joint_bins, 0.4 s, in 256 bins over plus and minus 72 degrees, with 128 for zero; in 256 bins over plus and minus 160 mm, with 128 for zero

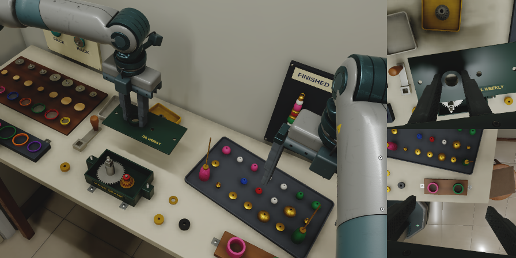R joints 143 58 -115 86 -64 113 -153, 523 -475 292, 0 0 -100, 0 -100 0, 128. L joints 115 10 -96 85 114 -90 80, 589 -35 147, 0 0 -100, 11 -99 0, 35. Torso joints 560. Camera 136 -456 822, 57 32 -76, 55 -83 7

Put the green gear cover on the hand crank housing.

128 128 128 128 128 128 128 255 131 133 129 155 130 136 148 51 127
